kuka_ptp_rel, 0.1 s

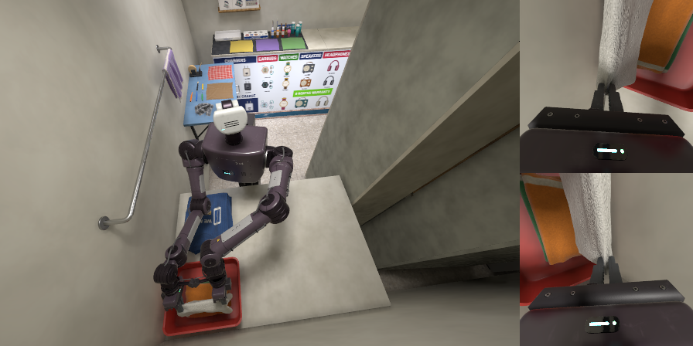R joints 42 -10 1 75 3 -83 -106, 734 -137 236, 54 16 -83, 79 23 56, 8. L joints 110 1 -122 67 -63 -3 84, 683 39 236, 53 16 -83, -80 -23 -56, 8. Torso joints 770. Base. Camera 618 202 1212, -51 -8 -85, -13 99 -2

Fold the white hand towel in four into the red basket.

R: PTP_REL {A1 -0.01, A2 0.00, A3 -0.09, A4 0.04, A5 0.03, A6 -0.02, A7 0.04}
R: GRIP(4.5)
L: PTP_REL {A1 0.03, A2 0.10, A3 0.01, A4 0.13, A5 0.02, A6 -0.03, A7 0.02}
L: GRIP(5.5)
SET_base({forward 0.6, left -1.4, turn_left -0.59})
